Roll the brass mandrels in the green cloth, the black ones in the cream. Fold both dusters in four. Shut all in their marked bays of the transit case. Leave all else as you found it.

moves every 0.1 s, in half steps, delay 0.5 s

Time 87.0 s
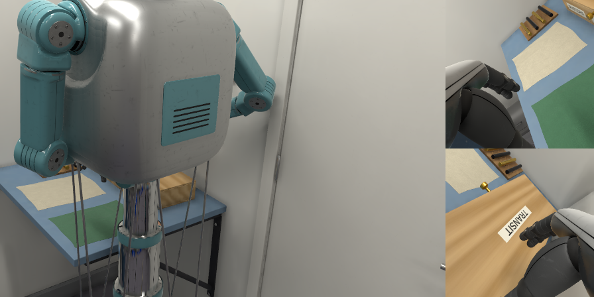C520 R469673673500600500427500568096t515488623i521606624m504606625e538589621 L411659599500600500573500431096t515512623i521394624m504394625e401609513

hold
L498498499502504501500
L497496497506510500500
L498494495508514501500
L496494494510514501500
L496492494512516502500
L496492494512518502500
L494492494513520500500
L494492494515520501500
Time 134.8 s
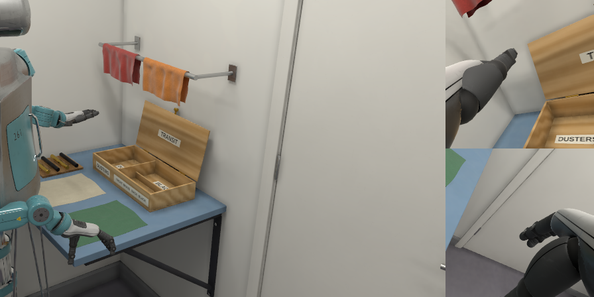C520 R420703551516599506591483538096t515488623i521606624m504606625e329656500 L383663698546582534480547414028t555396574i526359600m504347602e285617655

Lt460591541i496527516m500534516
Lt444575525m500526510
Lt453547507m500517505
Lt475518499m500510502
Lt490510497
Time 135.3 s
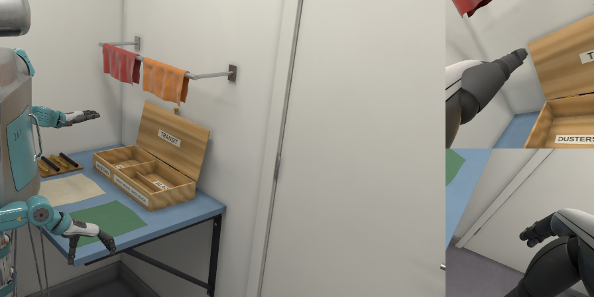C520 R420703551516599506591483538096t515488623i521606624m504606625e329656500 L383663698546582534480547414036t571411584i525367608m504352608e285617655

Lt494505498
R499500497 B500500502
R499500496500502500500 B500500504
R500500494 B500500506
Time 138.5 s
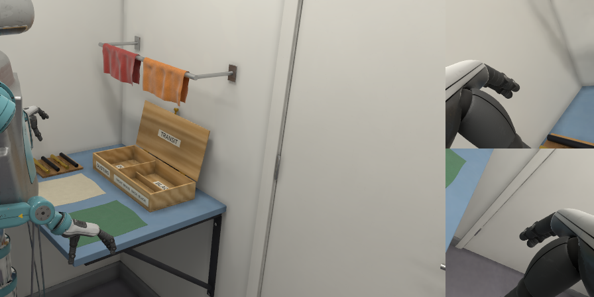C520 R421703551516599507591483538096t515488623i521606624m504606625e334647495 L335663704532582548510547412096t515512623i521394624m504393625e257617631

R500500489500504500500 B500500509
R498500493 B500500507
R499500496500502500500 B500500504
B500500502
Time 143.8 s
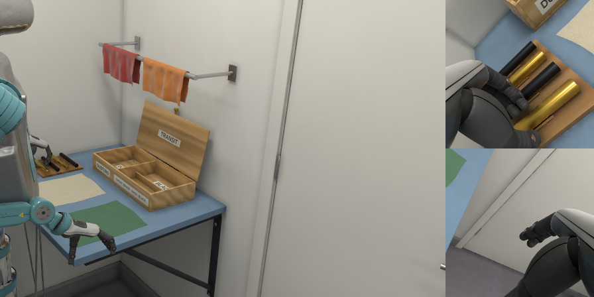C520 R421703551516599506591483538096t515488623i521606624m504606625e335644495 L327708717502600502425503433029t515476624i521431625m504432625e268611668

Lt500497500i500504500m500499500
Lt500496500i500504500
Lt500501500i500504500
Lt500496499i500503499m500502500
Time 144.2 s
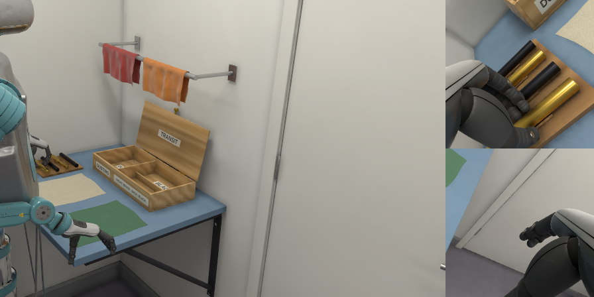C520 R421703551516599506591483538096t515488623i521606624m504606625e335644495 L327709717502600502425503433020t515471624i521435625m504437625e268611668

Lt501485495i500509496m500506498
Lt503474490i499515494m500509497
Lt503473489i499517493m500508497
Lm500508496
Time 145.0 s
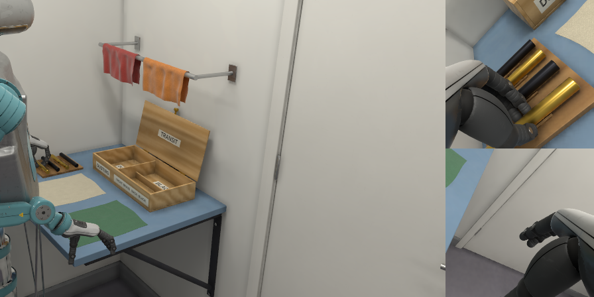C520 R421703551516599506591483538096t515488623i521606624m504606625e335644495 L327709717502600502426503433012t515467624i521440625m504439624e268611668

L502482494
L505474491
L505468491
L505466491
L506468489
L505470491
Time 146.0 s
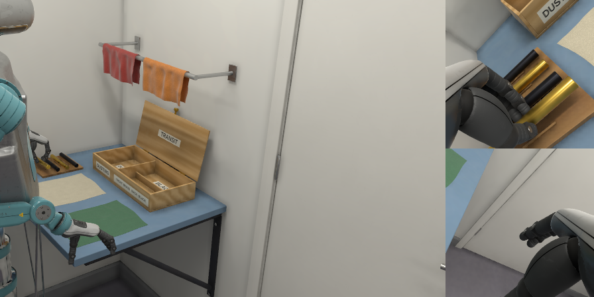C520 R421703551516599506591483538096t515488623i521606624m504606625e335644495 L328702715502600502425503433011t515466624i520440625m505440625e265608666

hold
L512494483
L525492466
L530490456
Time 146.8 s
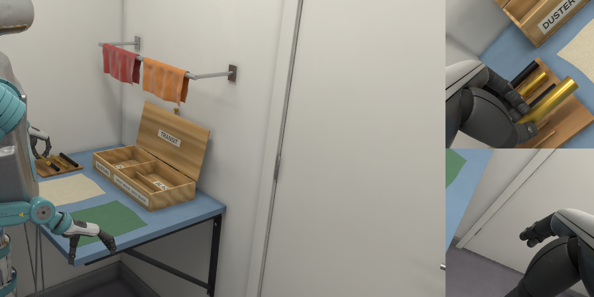C520 R421703551516599506591483538096t515488623i521606624m504606625e335644495 L330697712502600502425503433011t515466624i520440625m505440625e262607664

L542494436
L544496435t502475490m500509495
L545498431e515544469
L547498427e518544468
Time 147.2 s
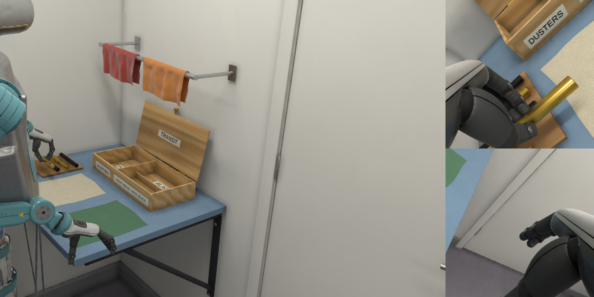C520 R421703551516599506591483538096t515488623i521606624m504606625e335644495 L337695701502600502426503433011t515466624i520440625m505440625e260614656

L549498426
L549500426498502499500
L550500424
L551500422
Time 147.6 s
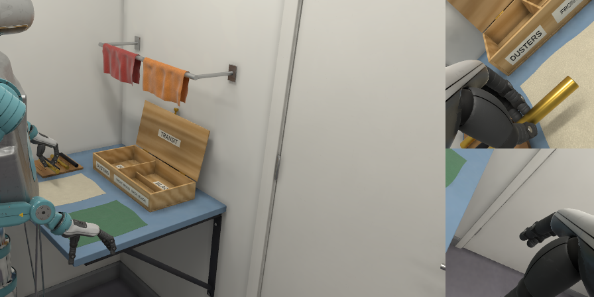C520 R421703551516599506591483538096t515488623i521606624m504606625e335644495 L347695687502600502426503433011t515466624i520440625m504440625e262624648

L551500422
L551502422500502500500
L551502422
L551502422
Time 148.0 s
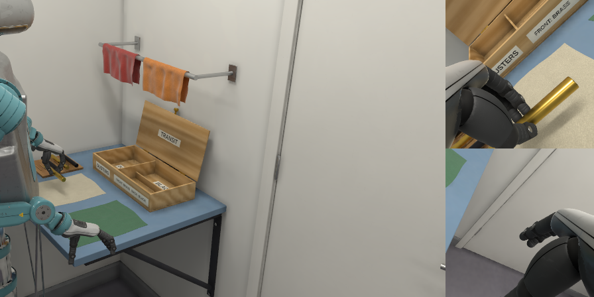C520 R421703551516599506591483538096t515488623i521606624m504606625e335644495 L357695671502600501425502434011t515466624i520440625m504440624e267634640

L550502424
L549502426e547526457
L549504428498502499500e544522488
L548504430e546520508
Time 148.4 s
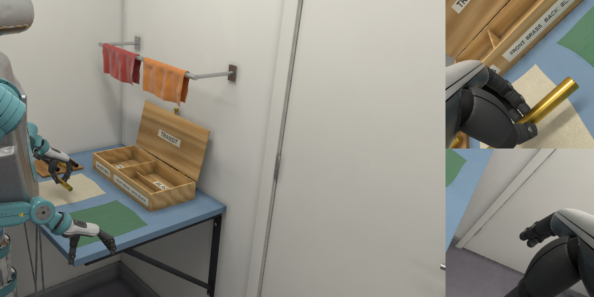C520 R421703551516599506591483538096t515488623i521606624m504606625e335644495 L368696654502600502425502434011t515466624i520440625m504440624e275645629

L547504432e548520513
L549508428e558522516
L549514426e564520518
L545518431e564516516
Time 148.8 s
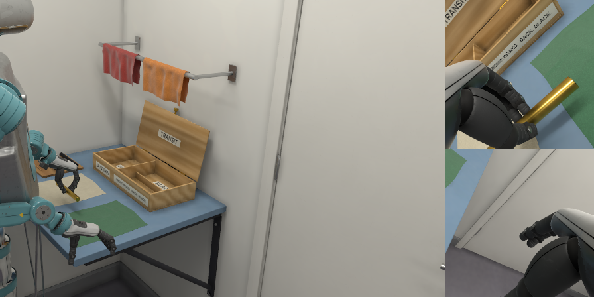C520 R421703551516599506591483538096t515488623i521606624m504606625e335644495 L379696638502600502425502434011t515466624i520440625m504440624e286652618

L540522440e560512510
L530524456e544508501
L521526471
L510534484
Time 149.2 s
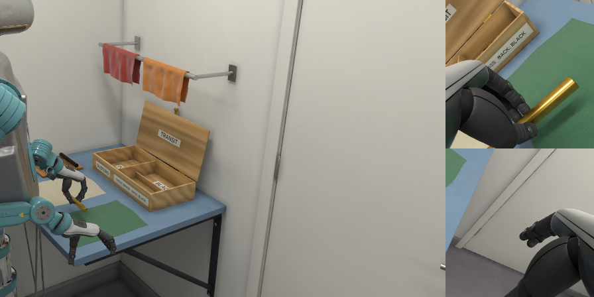C520 R421703551516599506591483538096t515488623i521606624m504606625e335644495 L390698623502600501424502435011t515466624i520440625m504440624e297657620

L502538494
L500524500
hold
hold
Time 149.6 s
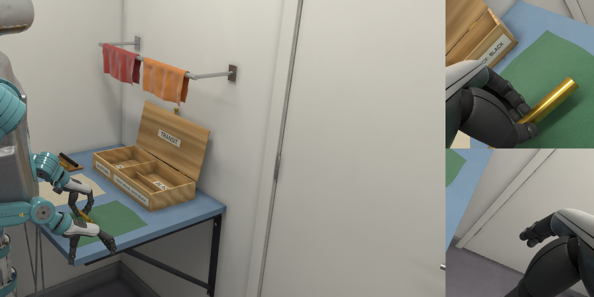C520 R421703551516599506591483538096t515488623i521606624m504606625e335644495 L398704611502600501424502435011t515466624i520440625m504440624e309659622

hold
L500500500
L500504500502500501500
hold
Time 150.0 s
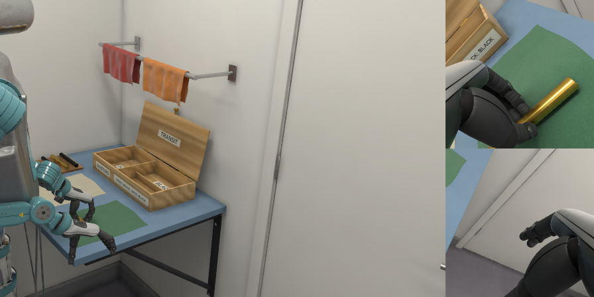C520 R421703551516599506591483538096t515488623i521606624m504606625e335644495 L399710610502600501424502435011t515466624i520440625m504440624e310660620

L501502498
hold
L500500500
hold
Lt501475490
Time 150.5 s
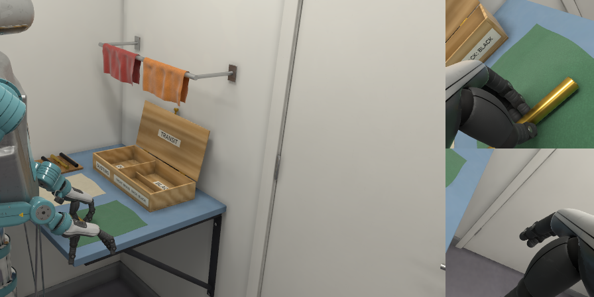C520 R421703551516599506591483538096t515488623i521606624m504606625e335644495 L399711610502600502424502435011t515466624i520440625m504440624e310660620

hold
hold
L500500500
L500502500
hold
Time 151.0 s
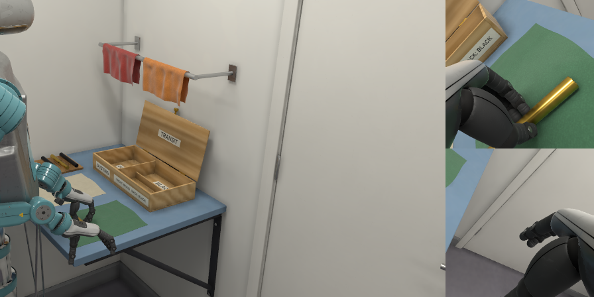C520 R421703551516599506591483538096t515488623i521606624m504606625e335644495 L399711610502600502424502435011t515466624i520440625m504440624e311660620

L500502500
hold
hold
hold
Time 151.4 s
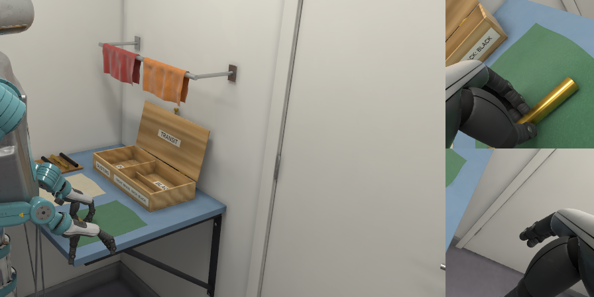C520 R421703551516599506591483538096t515488623i521606624m504606625e335644495 L399711610502600502424503435011t515466624i520440625m504440624e311660620

L500498500
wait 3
L500500500t501485495i500511497m500505498
Lt500497500i500502500m500501500
Lt500501500i500499500m500499500
Lt500501500i500498500m500498500
L500502500t500501499i500498499
Lt500502500i500497500m500497500
Lt500503500i500497500
Lt500502500i500498500
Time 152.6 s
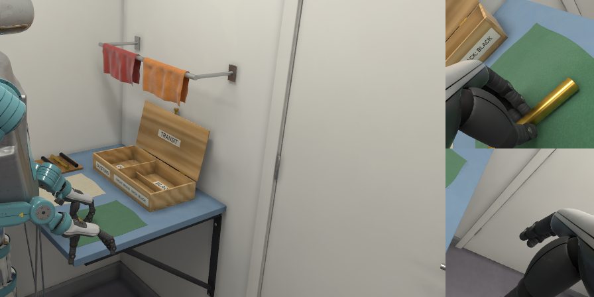C520 R421703551516599506591483538096t515488623i521606624m504606625e335644495 L399711610502600502424503435013t515468624i520440625m504439625e311660620

Lt500502500
Li501499500m500499500
Lt501501500
hold
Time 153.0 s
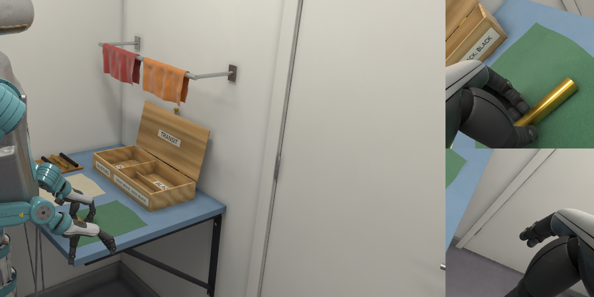C520 R421703551516599506591483538096t515488623i521606624m504606625e335644495 L399711610502600502424502435018t514470624i520437625m504437625e311660620

Lm500499500
hold
hold
L500480500
L497460501
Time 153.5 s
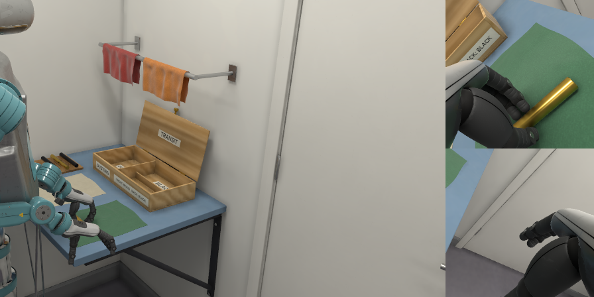C520 R421703551516599506591483538096t515488623i521606624m504606625e335644495 L399711610502600502424502435022t515472624i521435625m504435625e311660620

L497456503
L495462507
L490468522e494498528
L482474538e487496544
L474476557e472492550
L465480568e460488554
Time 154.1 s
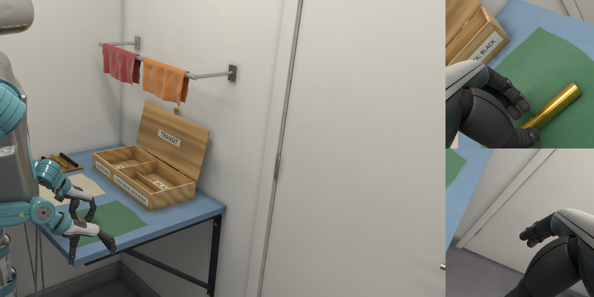C520 R421703551516599506591483538096t515488623i521606624m504606625e335644495 L399707610502600502424502435023t515472624i521435625m504434625e310660620

L462484578
L463488580
L464494578
L465498575
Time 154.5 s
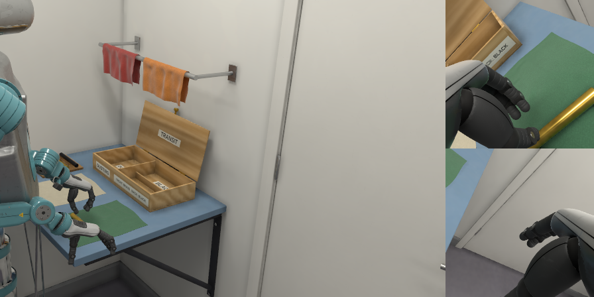C520 R421703551516599506591483538096t515488623i521606624m504606625e335644495 L397700615502600502424503435023t515472624i521435625m504434625e308659625

L465498577e458462559
L464498578501498498500e459456562
L463500580
L465498581
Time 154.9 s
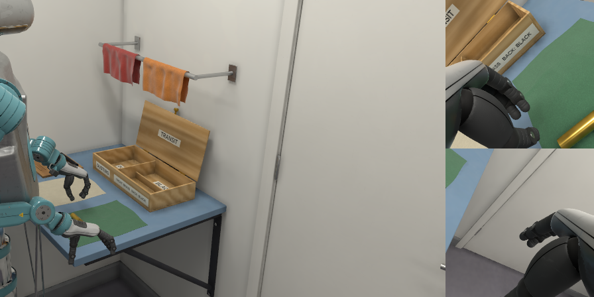C520 R421703551516599506591483538096t515488623i521606624m504606625e335644495 L389696631502600501424502435023t515472624i521435625m504434625e299655637

L465498581
L463500582502500501500
L464500585
L464498583503498499500e475434546
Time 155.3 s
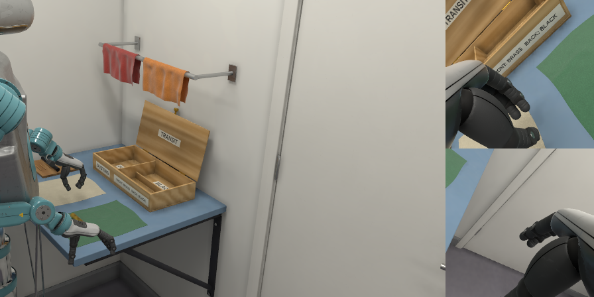C520 R421703551516599506591483538096t515488623i521606624m504606625e335644495 L381696647502600502424503435023t515472624i521435625m504434625e290647650

L464498583
L463500582
L463500580
L466500579
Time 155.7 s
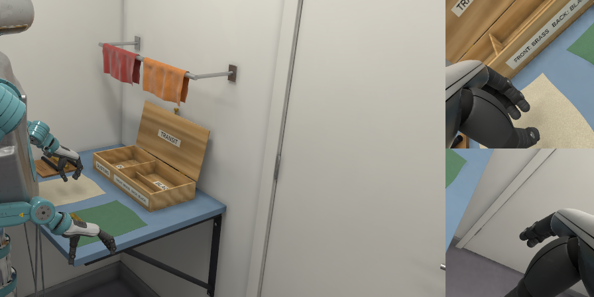C520 R421703551516599506591483538096t515488623i521606624m504606625e335644495 L373695665503600502424503435023t515472624i521435625m504434625e282635661

L466498577
L467498575501498498500
L467500571
L467500569
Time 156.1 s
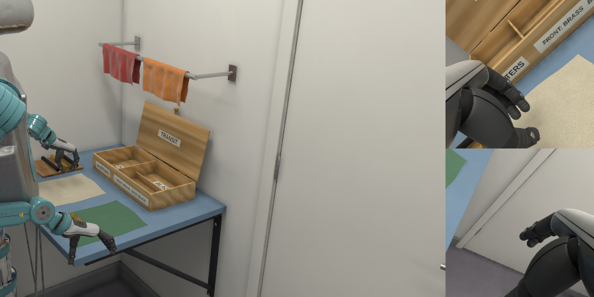C520 R421703551516599506591483538096t515488623i521606624m504606625e335644495 L365695683503600503425504434023t515472624i521435625m504434625e277621670

L470502568
L471504564
L471508558
L473514554
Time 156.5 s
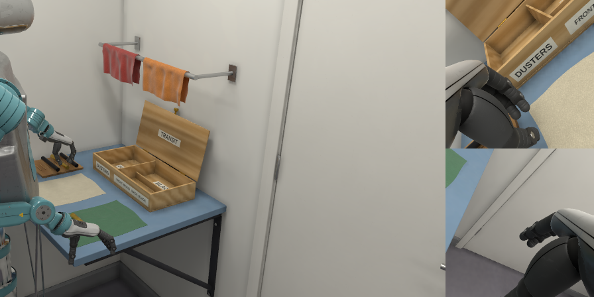C520 R421703551516599506591483538096t515488623i521606624m504606625e335644495 L358695700504600503425505434023t515472624i521435625m504434625e275610676

L473520552
L476524549
L478522543
L481518536
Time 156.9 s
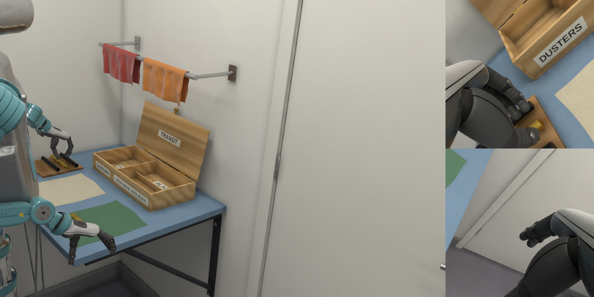C520 R421703551516599506591483538096t515488623i521606624m504606625e335644495 L351695715504600503425505434023t515472624i521435625m504434625e277603679

L488512521
hold
hold
hold
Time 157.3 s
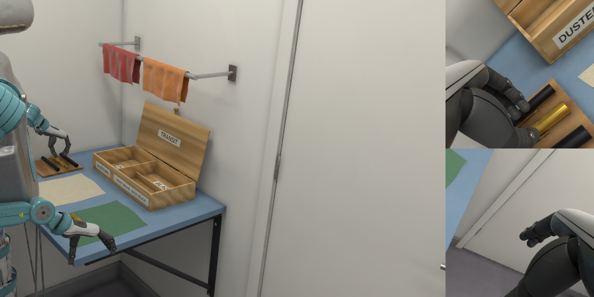C520 R421703551516599506591483538096t515488623i521606624m504606625e335644495 L345700726504600503426505433023t515472624i521435625m504434625e281603682

L500508500
L499516502
L499522502
L500524500
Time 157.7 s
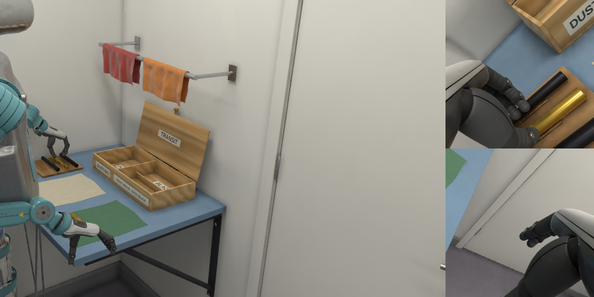C520 R421703551516599506591483538096t515488623i521606624m504606625e335644495 L342702731504600503426505433023t515472624i521435625m504434625e283603683

L500522500
L502518501
L502510501
L500504500
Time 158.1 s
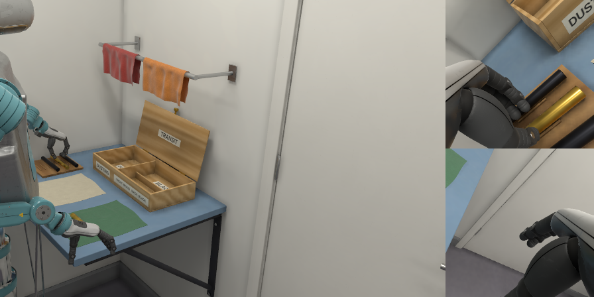C520 R421703551516599506591483538096t515488623i521606624m504606625e335644495 L342704731504600503426505433023t515472624i521435625m504434625e284605683

hold
hold
Lt500499500i500501500m500502500
Lt500496500i500504500m500504500
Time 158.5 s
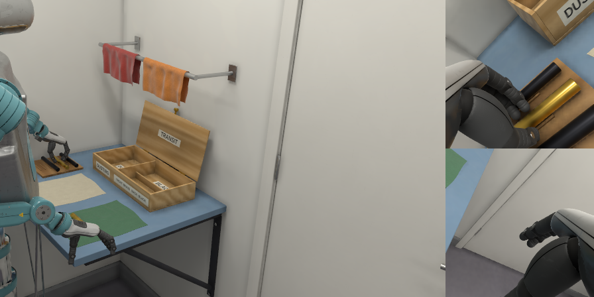C520 R421703551516599506591483538096t515488623i521606624m504606625e335644495 L342708731504600503426505433023t515472624i521435625m504434625e285609682

hold
Li500504500m500504500
Lt500497500i500504500m500504500
Li500499500m500504500
Lt500497499i500502499m500501499
Lt501486496i500509497m500503498
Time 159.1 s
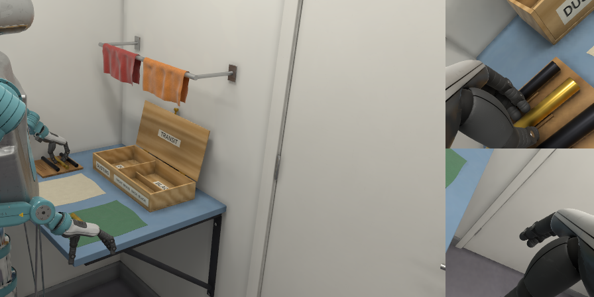C520 R421703551516599506591483538096t515488623i521606624m504606625e335644495 L342709731504600503426505433019t515470624i521436625m504437625e285610682

Lt502476491i499516494m501507496
Lt503475490i499516494m501509497
Lt503475489i499517493m501510496
Lt503476490
